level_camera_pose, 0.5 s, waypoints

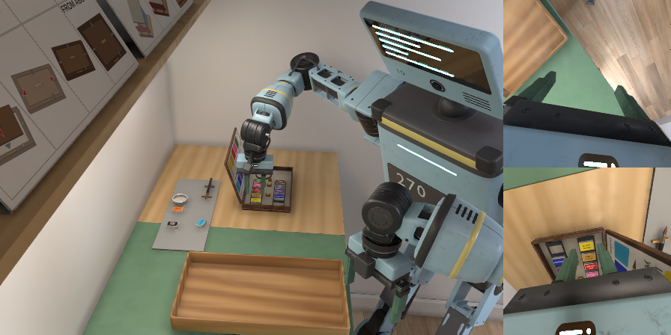R 16 883 1341, 0 100 2, -100 0 5, 37. L 234 705 701, 0 100 0, 56 0 -83, 110. Base. Camera 949, 0 51 86, 100 -1 0
R504721585500600502400500505037 L558676425500600500556500417110 B500500500

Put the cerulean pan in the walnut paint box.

R490706571501600502411502454037
